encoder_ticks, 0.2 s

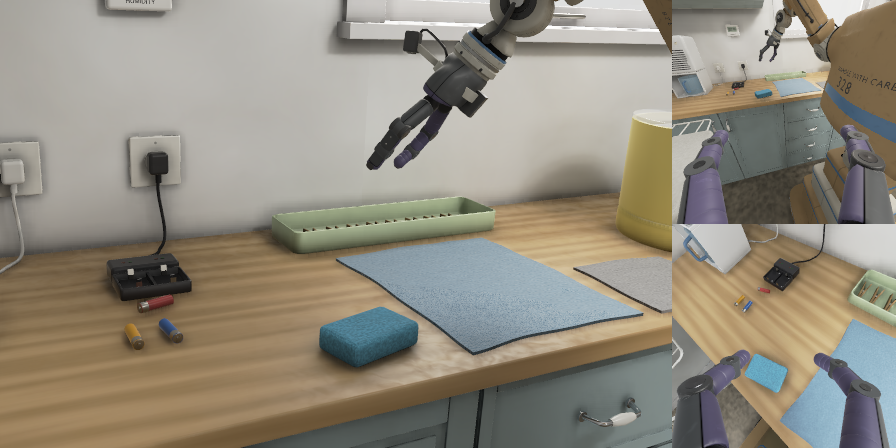R joints 143 4 77 125 70 8 -87, 257 -617 222, 46 -37 -81, -78 -61 -16, 74, tips 0 -48 146, 0 43 147. L joints 57 49 -31 115 -62 41 156, 313 101 218, -22 -95 -23, -97 23 -1, 126, tips 0 75 146, 0 -74 147. Torso joints 455. Camera 739 160 411, -44 -85 -29, -89 45 4
3675,2091,2927,3467,2844,2144,1055,74,0,-48,146,0,43,147,2695,2604,1691,3359,1338,2515,3818,126,0,75,146,0,-74,147,455

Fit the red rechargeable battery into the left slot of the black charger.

3559,2073,3014,3371,2784,2038,1253,69,0,-50,146,0,38,147,2695,2604,1692,3359,1338,2516,3818,126,0,75,146,0,-74,147,455
